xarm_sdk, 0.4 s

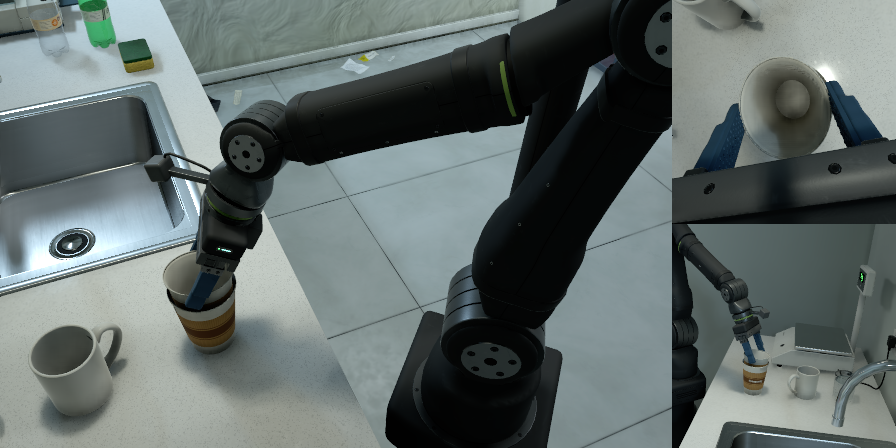R 110 -366 136, 22 -39 -90, -88 -48 0, 76. Camera 539 6 733, -67 -28 -69, -38 92 0
arm.set_servo_cartesian([109.7, -365.7, 135.8, -179.8, -26.4, -61.4])
arm.set_gripper_position(591)

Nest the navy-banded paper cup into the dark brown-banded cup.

arm.set_servo_cartesian([109.7, -365.7, 135.9, -179.9, -26.4, -61.4])
arm.set_gripper_position(821)
